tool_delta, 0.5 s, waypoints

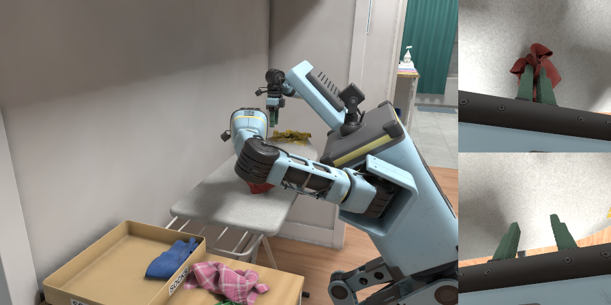R 202 426 1645, 0 100 0, 38 0 92, 49. L 65 496 1248, -1 98 22, 32 -21 93, 7. Base. Camera 1466, 0 33 95, 100 1 0

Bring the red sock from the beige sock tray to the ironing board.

R500500500500500500500 L496448526491498500493 B500500500
